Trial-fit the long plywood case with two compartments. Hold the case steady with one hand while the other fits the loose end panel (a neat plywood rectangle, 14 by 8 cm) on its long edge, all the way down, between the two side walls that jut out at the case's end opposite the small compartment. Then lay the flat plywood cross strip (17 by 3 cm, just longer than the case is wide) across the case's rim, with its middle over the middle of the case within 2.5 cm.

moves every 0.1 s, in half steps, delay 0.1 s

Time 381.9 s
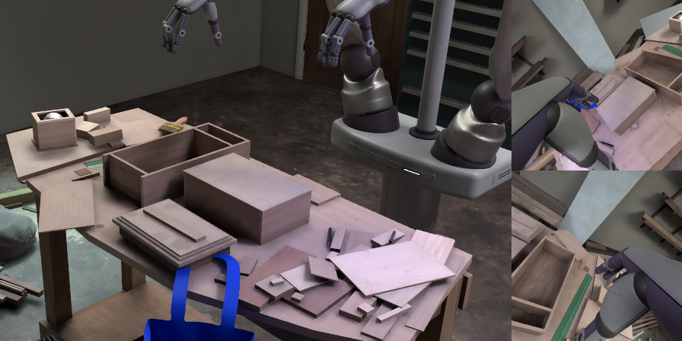C525 R471627693500600501416500445106t516488636i528615637m505616638r482616634 L555613633501600500584499554106t517512636i528385637m505384638r482384634

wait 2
Lr501510502
Lr504541499
Lr506569479
Lr505568459
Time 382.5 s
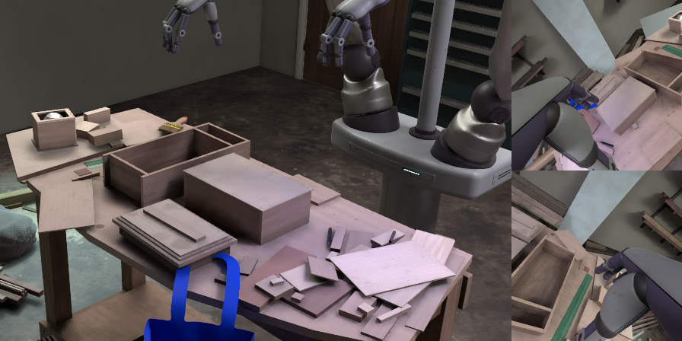C525 R471627693500600501416500445106t516488636i528615637m506616638r482616634 L555613633501600500584499554106t516512636i528385637m506384638r485412635

Lr503540464
hold
Lr500505490
Lr500503491
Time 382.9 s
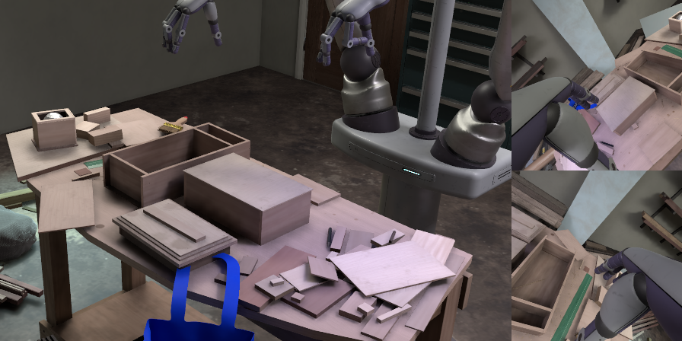C525 R471627693500600501416500445106t516488636i528615637m505616638r482616634 L555613633501600500584499554106t517512636i528385637m505384638r489467596

L498512501t500495501i500505501m500505500
L495530504500498500500
L490556506500496500500t500495501i499506500m500505500
L484578509500494500500t500497501i500501500m500501500
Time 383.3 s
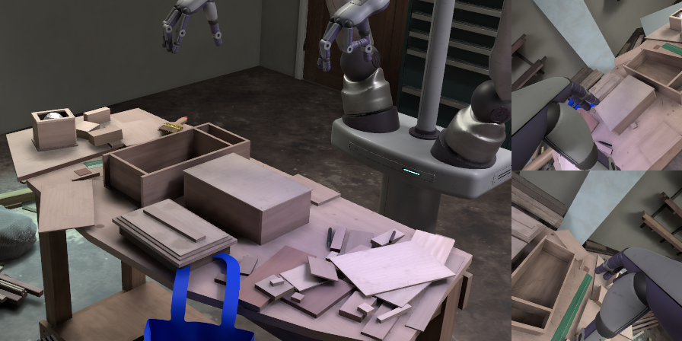C525 R471627693500600501416500445106t516488636i528615637m506616638r482616634 L555618634501600500583499555102t517508637i528390638m505389638r489469588

L482592510500494500500t500486502i500505501m500506500r500501497
L481598512498492501500t500498500i500501500m500502500r500501500
L481598512499492503500t500491501i500506501m500506500r500501498
L481600512501494502500t500506498i500499499m500499500r500499501
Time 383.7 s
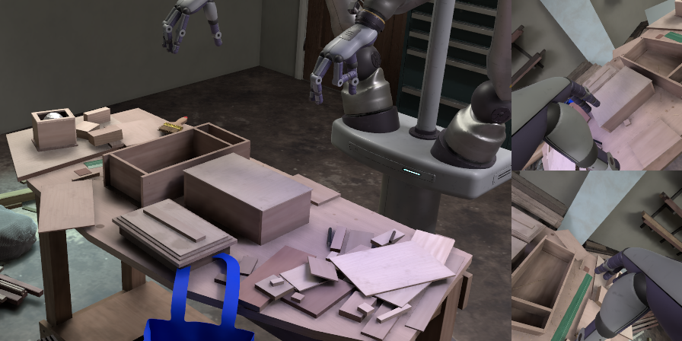C525 R471627693500600501416500445106t516488636i528615637m505616638r482616634 L551638636501600500580500560091t517500638i528394639m506393638r489470587

L482600510500494500500t500505499r500499501
L480598510500492500500
L481598512501492502500
L481598512501492502500
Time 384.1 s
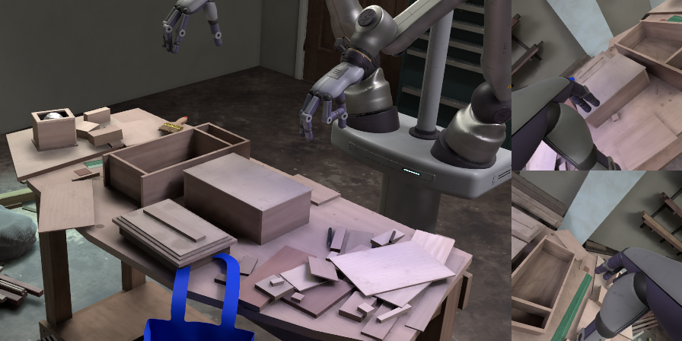C525 R471627693500600501416500445106t516488636i528615637m506616638r482616634 L547660638501600500577499564096t516505637i528393638m505392638r489469588

L481596512501494502500
L481594512499494503500
L484578509499494503500
L488556507501496502500
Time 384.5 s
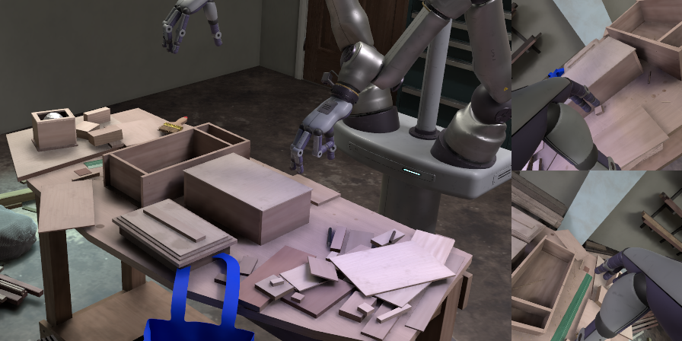C525 R471627693500600501416500445106t516488636i528615637m506616638r482616634 L543681641501600500574500567096t517505637i528393638m505392638r489469588

L494530502
L498510501
hold
hold
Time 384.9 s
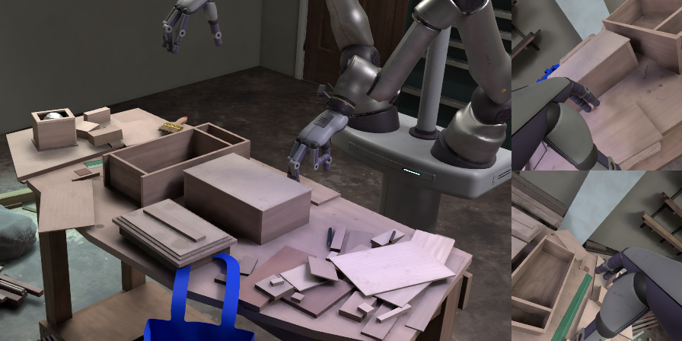C525 R471627693500600501416500445106t516488636i528615637m506616638r482616634 L542687642500600500573500568096t517505637i528393638m506392638r489469588

L502520499
L504538500
L504544500
L503542501
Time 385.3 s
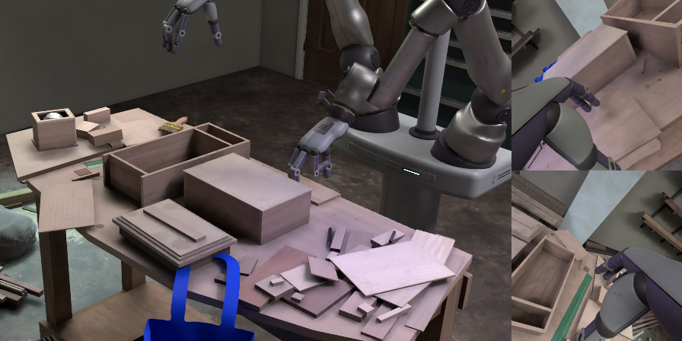C525 R471627693500600501416500445106t516488636i528615637m506616638r482616634 L543692642500600500573500568096t517505637i528393638m506392638r489469588

L503532501
L501520502
L501514502
hold
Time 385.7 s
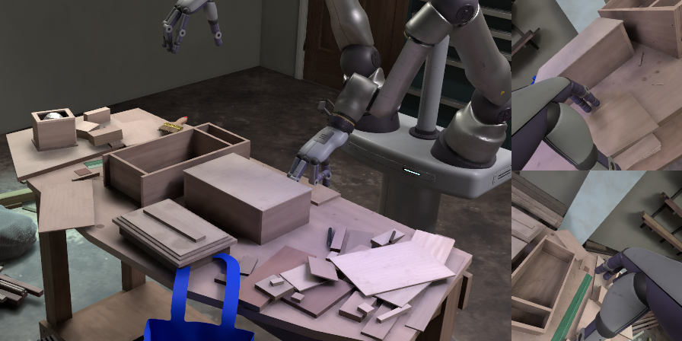C525 R471627693500600501416500445106t516488636i528615637m505616638r482616634 L543697642499600499573502569096t517505637i528393638m506393637r489469588

L503512501
hold
L503510501t500498500i500504500m500504501
L506504504t500495500i499506500m500506501
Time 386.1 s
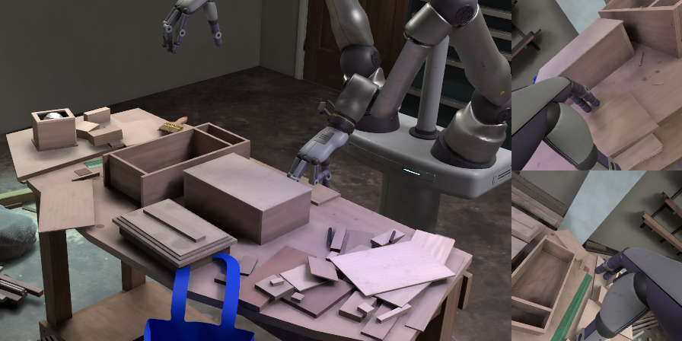C525 R471627693500600501416500445106t516488636i528615637m505616638r482616634 L543697642498600498573503568096t517505637i528393638m506393637r489469588

L510500509503500497500i499506500
L514502512500500500500t500496500i499506500
L511504511496500506500t500496500i499506500m500505500
L508506508494500507500t500496500i499506500m500505500
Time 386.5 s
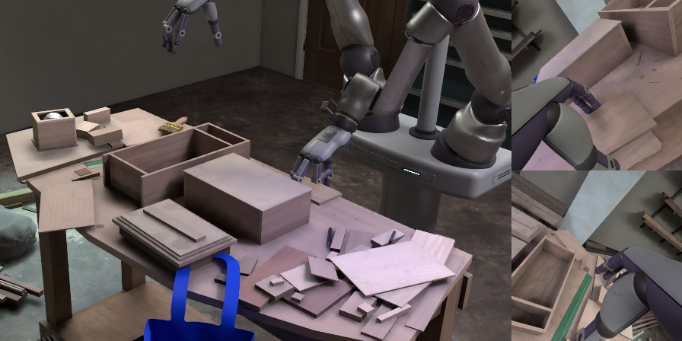C525 R471627693500600501416500445106t516488636i528615637m505616638r482616634 L545697643497600497573504568084t517499637i527400638m505397638r489469588

L504506505496500506500t500496500i499506500m500505500
L503504503497500503500t500501500i500501500m500505500
Lm500505500
Lm500505500
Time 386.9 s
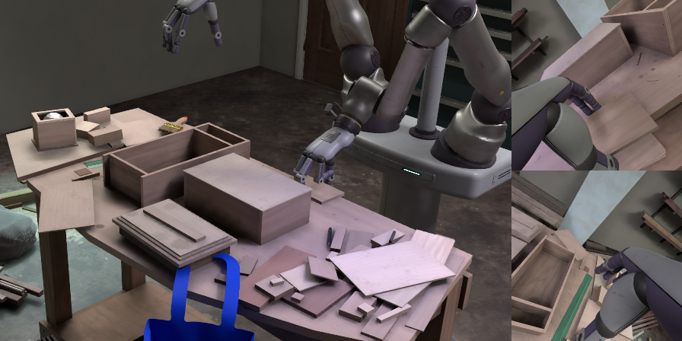C525 R471627693500600501416500445106t516488636i528615637m505616638r482616634 L545698644493600493572510568079t517498637i527404638m505401638r489469588

Lm500505500
Lm500505500
Lm500505500
Lm500505500
hold
Lm500505500
hold
R502500499t500502501i500497501m500497500r500497500 L501500502t500498500i500502500m500501500
R508498494498494501500t500508501i499492501m500492500r501492500 L501484502t500494500i500504500m500503499r500501498
R518496486495488504500t500511501i499489501m500488500r501488500 L501464502t500489500i500506500m500505499r500502495
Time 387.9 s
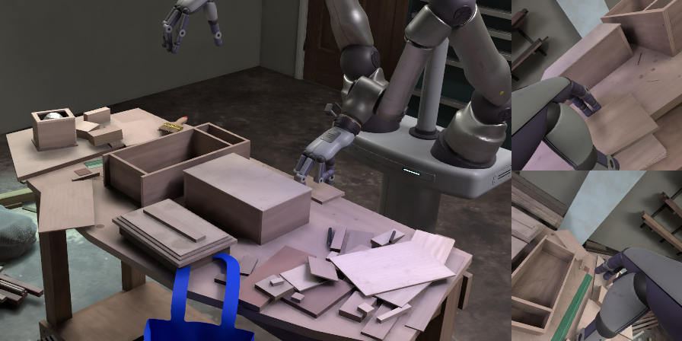C525 R471627693500600501416500445106t516488636i528614638m505615638r482615634 L545697644493600493572510568078t517499637i527404638m506404638r489469588

R528494478493482505500t500513500i499489500m500488500r501488500 L500442500
R536494472492476506500t500510500i499491499m500490500r501490500 L500424500t500488500i499507500m500507499r500501495
R540494470490474508500t500510501i500496500m500497500r500496500 L499408498504498498500m500507500r500501495
R540494470490474508500t500502500i500501500m500499500 L498400496507494497500r500501495
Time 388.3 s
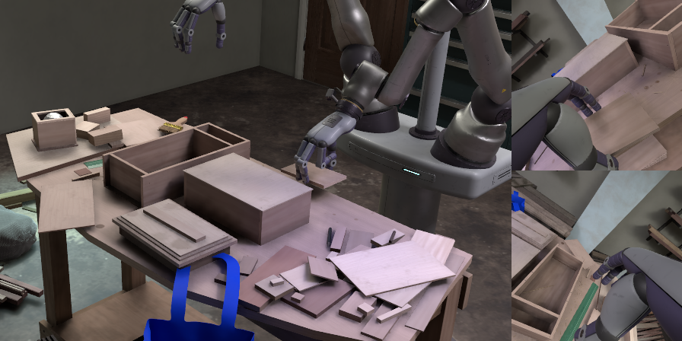C525 R477626688497600496424495435081t517503637i527600638m506601638r484601634 L546686644493600494573509568075t516497637i526405638m506405637r489471583

R540496470492474506500t500505500i500498500m500498500r500499500 L498418494517486495500r500501495
R540498470492474506500t501518499i499488500m500493500 L495444493527478493500r500501495
R539500469490474506500t500498500i500500499m500498500 L494466490531476491500r500501495
R538498471490476506500i500502500 L494478492531476491500r500500495
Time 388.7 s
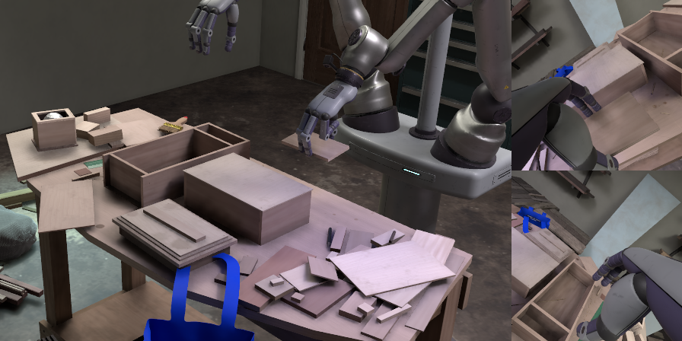C525 R485626681493599488440486422068t517512637i527596638m506597638r484599634 L545668643497600506565497576075t516497637i526406638m505406638r489472576

R538502471490476506500 L494484492531476491500
R539502469490474506500 L494484492531476491500
R539504469492474506500 L496484491531476491500
R539504469492474506500 L496484491531476491500
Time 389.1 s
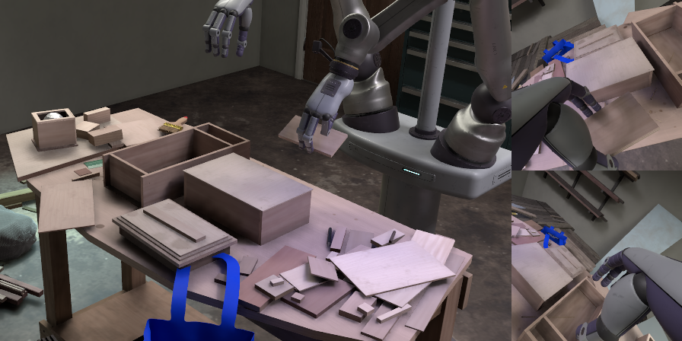C525 R494625674490597479457477413075t517506637i527598638m505597638r484599634 L543664642499596530550475583075t516497637i526406638m505406638r489472572

R539506469490474506500 L495484493531476491500
R540506470490472506500 L495484493531476491500
R540508470492472506500 L495484493531476491500
R539508469492474506500 L494484492531476491500
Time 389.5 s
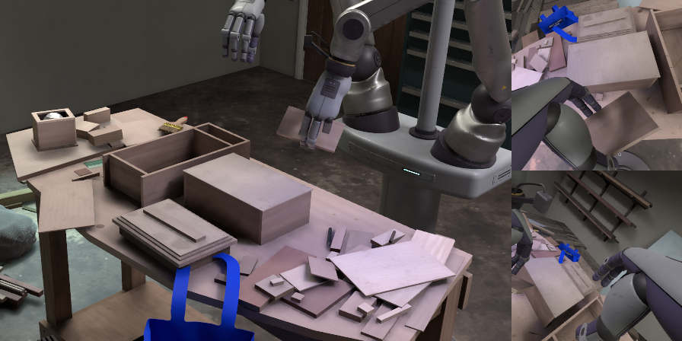C525 R502627667490595470476469408075t517506637i527598638m506597638r484599634 L542660642497586551533453582075t516497637i526406638m506406638r489472571

R539510469492474506500 L494484492532476493500
R540510470492474506500 L496484491532476493500
R538510471490474506500 L497486493531476491500
R539512469490472506500 L497484493531476491500
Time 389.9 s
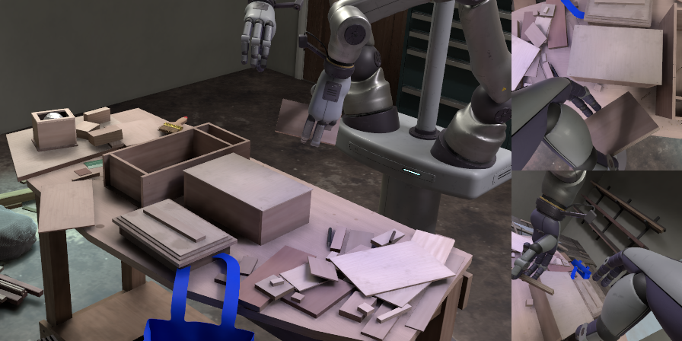C525 R511629660492592462496462408076t517506637i527598638m506597638r484599634 L540655640490572569515432572075t516497637i526406638m505406638r489472571

R537514469492472506500 L496484491531478491500
R537516469490474506500 L497484493534476492500
R537516469490474506500 L496486495532476493500
R535516470492474506500 L498486494529478492500
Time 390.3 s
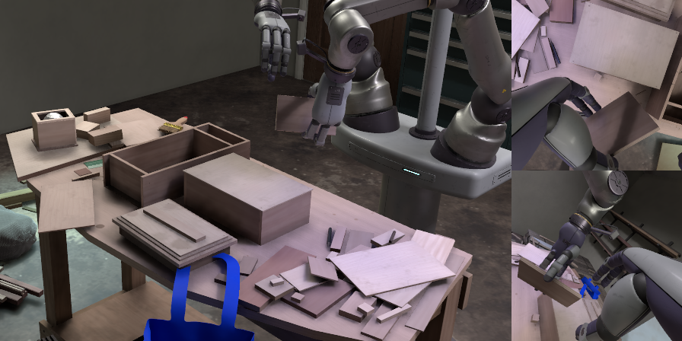C525 R520631653496589454516456412076t517506637i527598638m505597638r484599634 L539651640480554582498416555075t516497637i526406638m505406638r489472571

R528512478493480505500 L498490494524484494500
R518508486495488504500 L498494496516488498500
R510504492496494502500 L499496498508494499500
hold
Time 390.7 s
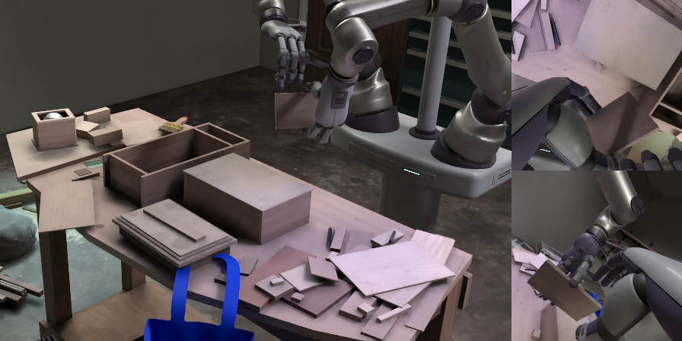C525 R526634648499586450531452418076t517506637i527598638m505597638r484599634 L538648639470540587488408538075t516497637i526406638m505406638r489472571

hold
Rt500507500
Rt500524500
Rt499529500
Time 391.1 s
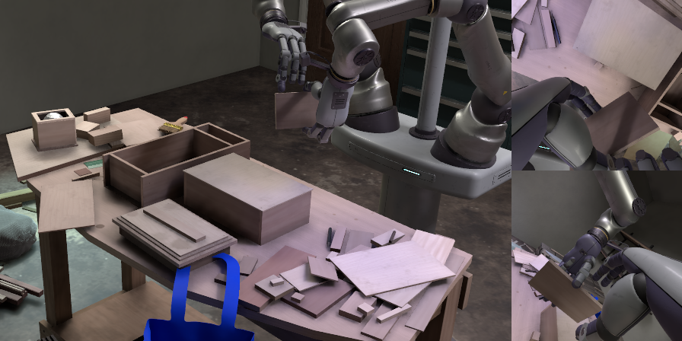C525 R526634647500586449532452418074t517507637i527598638m506597638r484599634 L538648639470539587487408537075t516497637i526406638m505406638r489472571

Rt500528499
Rt502524497
hold
Rt501509498
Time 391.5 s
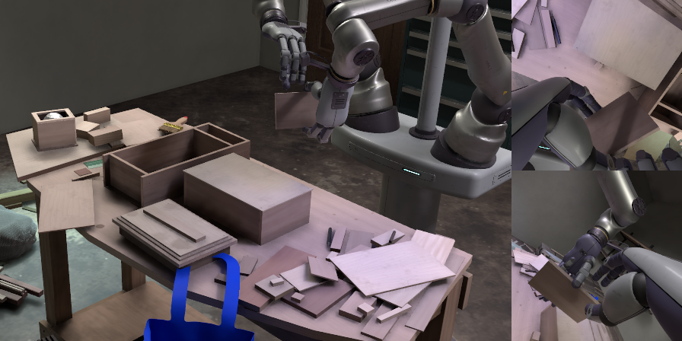C525 R526634647500586449532452418040t517541637i527598638m506597638r484599634 L538648639470539587488408537075t516497637i526406638m506406638r489472571

hold
hold
R502512495503502501500
R505522491506504504500
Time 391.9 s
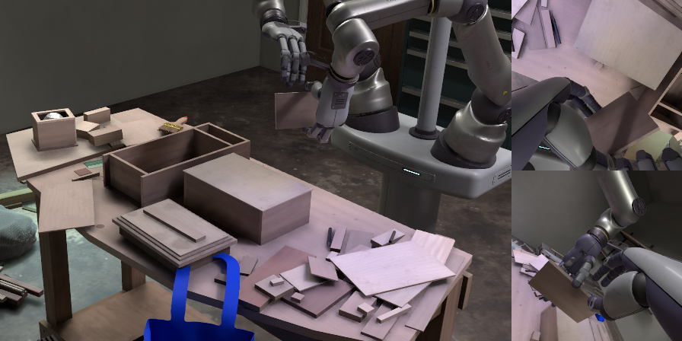C525 R526634647500586449532452418032t518549635i527598638m505597638r484599634 L538648639470539587488408537075t516497637i526406638m506406638r489472571

R504528490506506504500
R502526490
R503526492503502501500
R502522495
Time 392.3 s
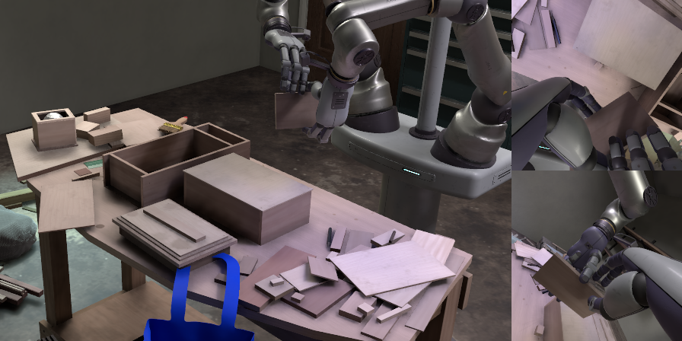C525 R527640645496588452530455416032t518549635i527598638m506597638r484599634 L538648639470539587488408537075t516497637i526406638m506406638r489472571

hold
hold
R500500500
hold
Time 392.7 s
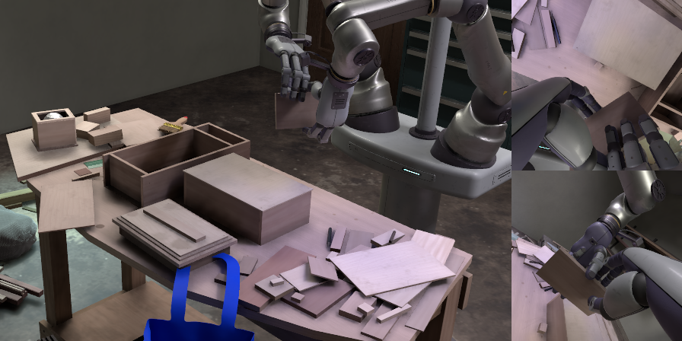C525 R527642645496588453530456415032t518549635i527598638m506597638r484599634 L538648639470539587488408537075t516497637i526406638m506406638r489472571

Rt503513494i499493500m500492500
Ri499489500m500493501
Rt502511494i500495501m500495502 Lt501488501r500500499
Rt501505497i500495501m500495502
Ri500495501m500495502
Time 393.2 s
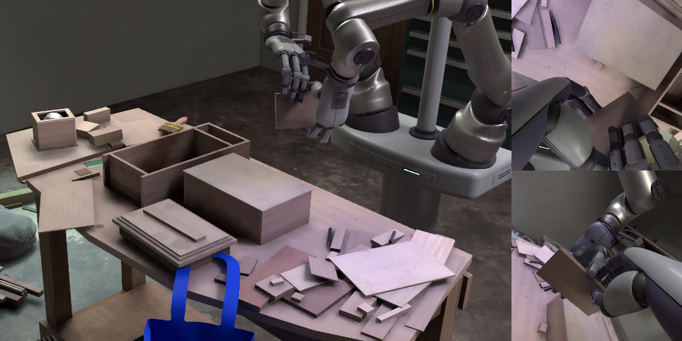C525 R527643645496588453530456415012t520561629i526589639m506591639r484599634 L538648639470539587488408537075t516497637i526406638m505406638r489472571

Rt501503498m500494501
Rt501504497i500495501m500493501
Rt501504497i500495501m500493500
Rt501504497i500495501m500492500
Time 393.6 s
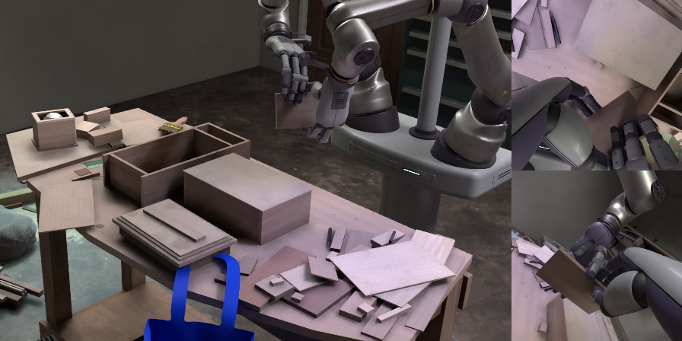C525 R527643645496588453530456415004t521564627i525584640m506584641r484599634 L538648639470539587488408537075t517497637i526406638m505406638r489472571

Rt501505496i499494500m500491499
Rt501507496i499492500
Rt501509495m500494499
Rt501511494
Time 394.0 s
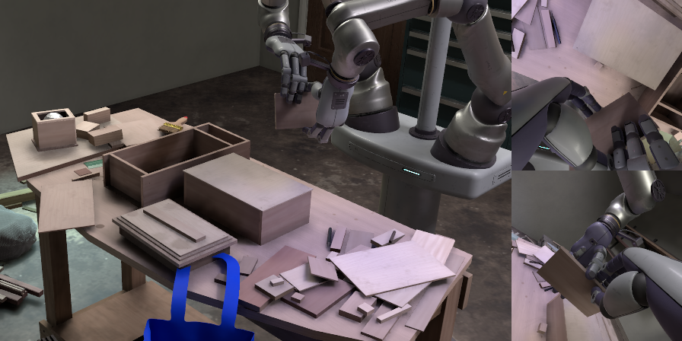C525 R527642645496588453530456415002t521562628i525581641m505579642r484599634 L538648639470539587488408537075t517497637i526406638m505406638r489472571

Rt501513492 Lt501491500i500505500m500505499
Lt500497500i500502500m500502500
Lt500501500i500499500m500499500
Lt500501500i500499500m500499500
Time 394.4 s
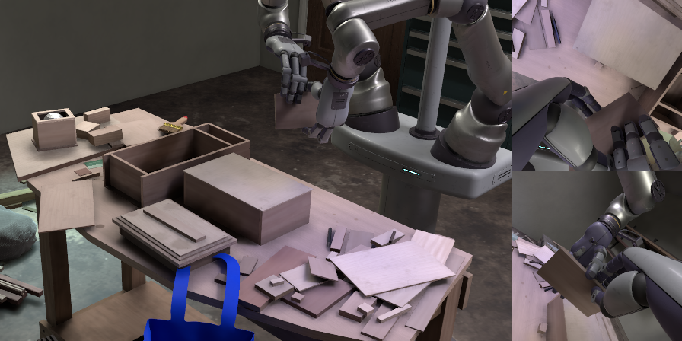C525 R527642645496588453530456415001t521563628i525582641m505580642r484599634 L538648639470539587488408537076t517498637i526405638m505405638r489472571

Lt500502500i500498500m500498500
Lt500502500i500498500m500498500
Lt500505500i501493500m500493500r500500503
Lt500505500i501491500m500491500r500499510
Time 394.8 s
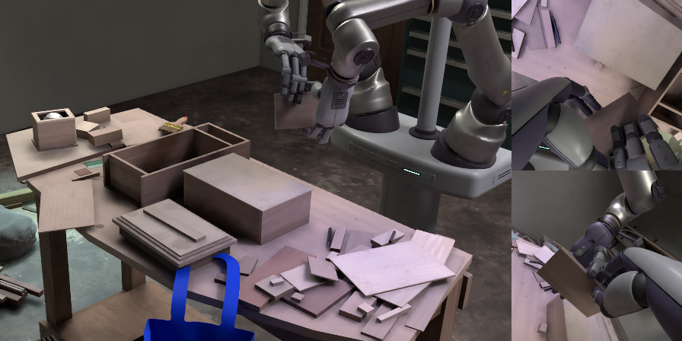C525 R527643645496588453530456415001t521563628i525582641m506580642r484599634 L538648639470539587488408537081t517500637i527403638m506403638r489472571

Lt500502500r500499510
Lt500499500r500498510
Lr500498508
L502496495r500498506
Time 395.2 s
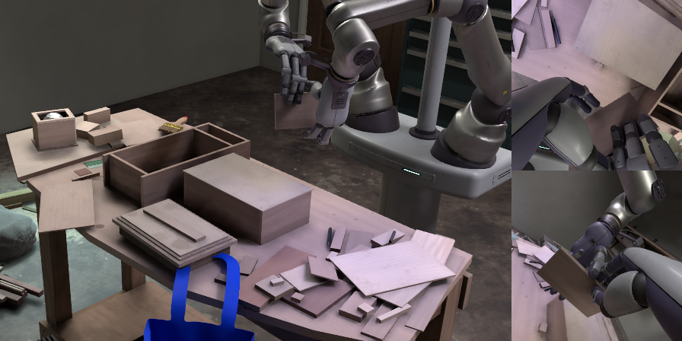C525 R527643645496588453530456415001t521563628i525582641m506580642r484599634 L538648639470539587488408537092t517503637i527395638m505394638r489471583

L505494485r500499504
L508490477
R498500501 L511486469
R488500498506502498500 L514484462
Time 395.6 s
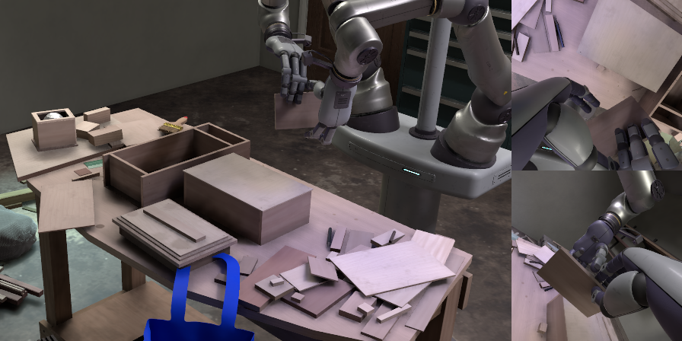C525 R527643645496588453530456415001t521563628i525582641m505580642r484599634 L539646635470539587488408537091t517502637i527395638m506394638r489470588

R477498497512506497500 L515482457
R461494495518510497500 L512482462
R444490491524514496500 L510486468
R435492490528520495500 L508490477
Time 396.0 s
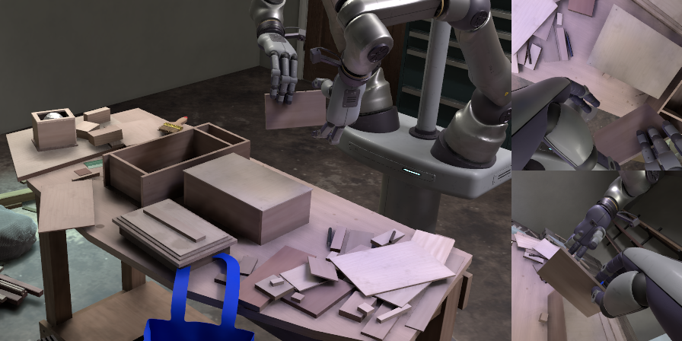C525 R520642644495593463524465410001t521563628i525582641m505580642r484599634 L542642626469539587488408537091t517502637i527395638m506394638r489470588

R433494491529524497500 L505494487
R431496490526528500500 L494500500492502501500
R429498491525530503500 L482506514482504503500
R429498491521532504500 L473510529473508507500
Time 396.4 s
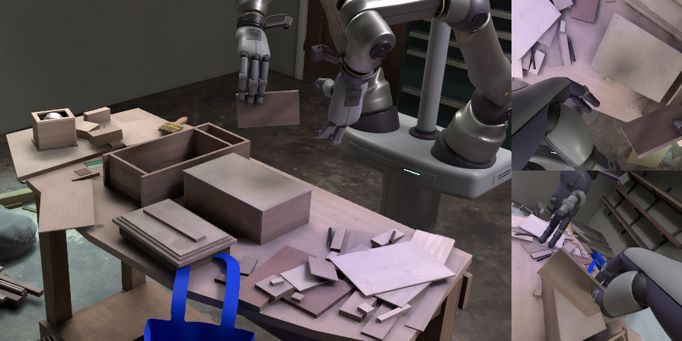C525 R505641643493598484506484401001t521563628i525582641m506580642r484599634 L542642625470543585489410541091t517502637i527394638m506394638r489470588

R429502491518534508500 L463516535467510509500
R428504493515534509500 L460516538463512511500
R425506492511534511500 L460518538462514512500
R423508493505534513500 L460518540464516513500
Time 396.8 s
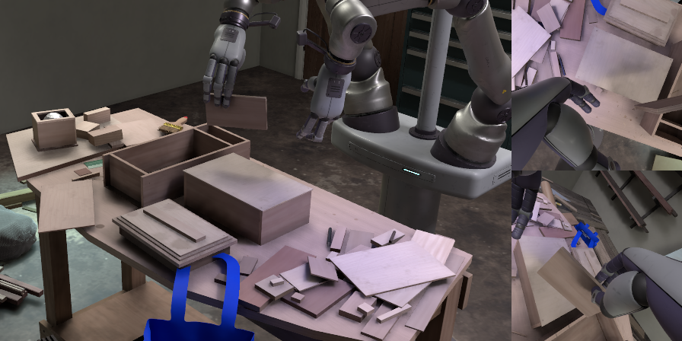C525 R489642641486599500482497402001t521563628i525582641m506580642r484599634 L534646632474561575499423563092t517502637i527394638m505394638r489470588

R421512492502536516500 L460518540465516515500
R419516493499534518500 L462518538467518514500
R417520493494532518500 L462518538468520516500
R416520496488530518500 L462520538469520515500
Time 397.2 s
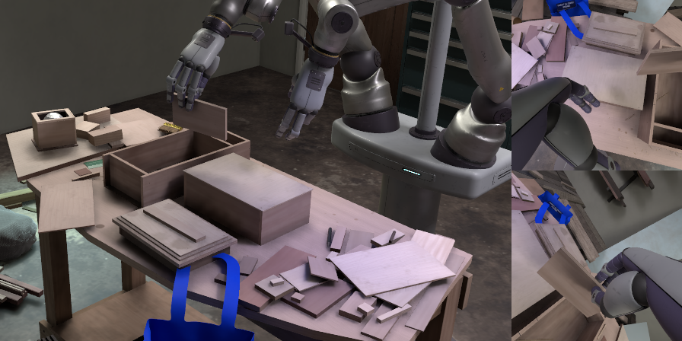C525 R471644640476597505457495410001t521563628i525582641m506580642r484599634 L526651639476576560517442580092t517502637i527394638m505394638r489470588

R414522497484528520500 L462520538470522517500
R412526498482524518500 L460520538472524516500
R416528496479518517500 L462520538474526515500
R417532498478512514500 L460522538475528517500
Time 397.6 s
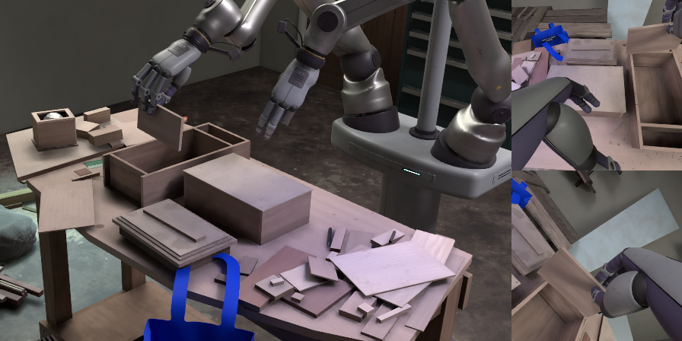C525 R452649639464593500442478421001t521563628i525582641m506580642r484599634 L517655647476585546538464585092t517502637i527394638m506394638r489469588

R426530498479508511500 L462520538475528517500
R444524500483506507500 L462520538476530516500
R463518500489502505500 L459522537478532516500
R482508499 L459522537482532514500
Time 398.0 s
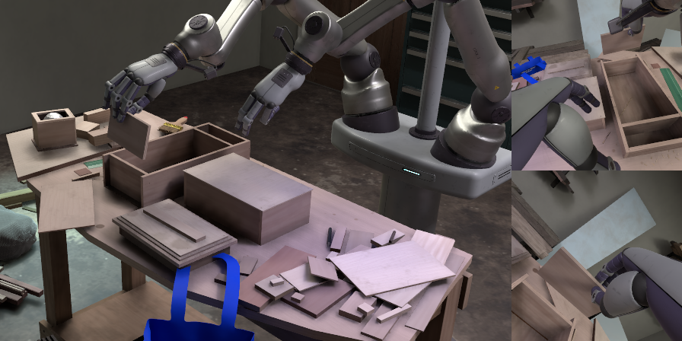C525 R438655638458590490440464429001t521563628i525582641m506580642r484599634 L508660656476590535560486578092t517502637i527394638m506394638r489470588

R494502500498500501500 L459522537484532513500
R500498500498500501500 L460526534483532511500
L461530531487528510500
L471534523492516508500
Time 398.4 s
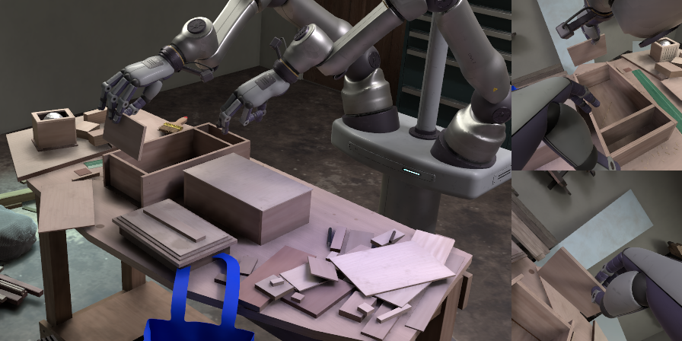C525 R437655638457589489440462429001t521563628i525582641m505580642r484599634 L500666664476593529579501562092t517502637i527394638m506394638r489470588

L481536512497506503500
L490520502
hold
hold
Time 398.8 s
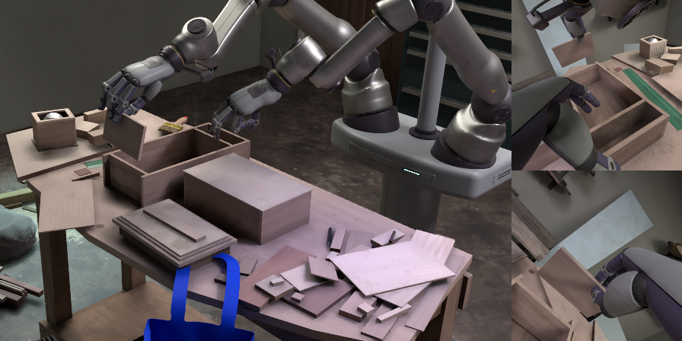C525 R437655638457589489440462429001t521563628i525582641m505580642r484599634 L497672667476593529582503558092t517502637i527394638m505394638r489470588

hold
hold
hold
L499500498
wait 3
R499504498 L499512503t500495500i499506500m500504500
R498508496502500499500 L496526506
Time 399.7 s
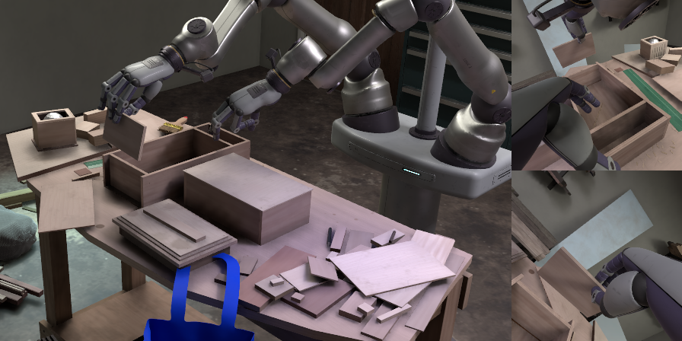C525 R437655638457589489440462429001t521563628i525582641m505580642r484599634 L496672667476593529582504558092t517502637i527394638m506394638r489470588

R498510496503500497500 L497534508t500495500i499505500m500505500
R502510495503500497500 L495534509t500495500i499505500m500505500
R502512495504500498500 L494528507t500495500i499505500m500505500
R502512495504500498500 L494522507t500495500i499505500m500505500
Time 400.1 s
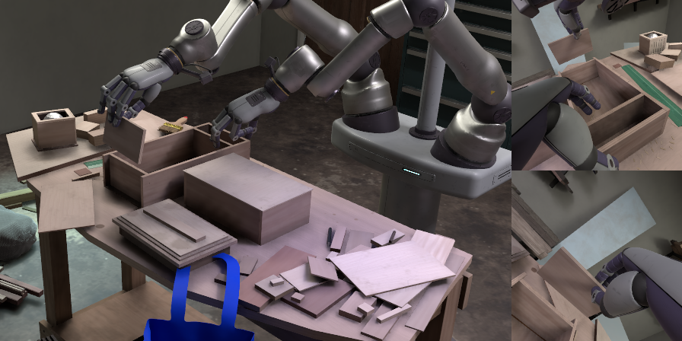C525 R437657637458590490439464429001t521563628i525582641m506580642r484599634 L496679669476593529582504558079t517496637i527401638m506400638r489469588

R500510496503500497500 L497512503t500495500i499505500m500505500
R500510496503500497500 L498504501t500496500i500505500m500505500
R500510496 Lt500496500i500505500m500505500
R500508496502500499500 Lt500496500i500505500m500505500
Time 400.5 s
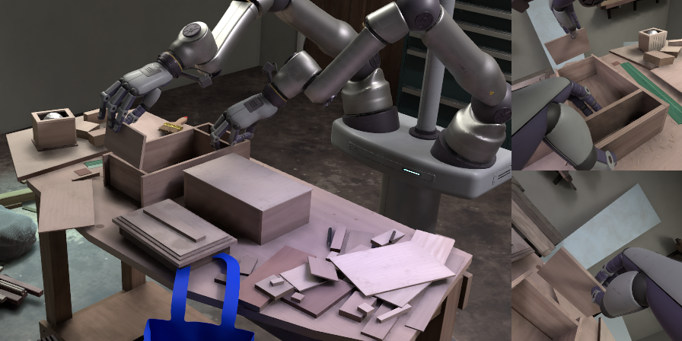C525 R437660636460591492439467428001t521563628i525582641m506580642r484599634 L495682669476593529581504558067t517490637i526408638m505406638r489470588

R499504498 Lt500496500i500505500m500505500
Lt500496500i500505500m500505500
Lt500501500i500501500m500506500
Li500499500m500506500
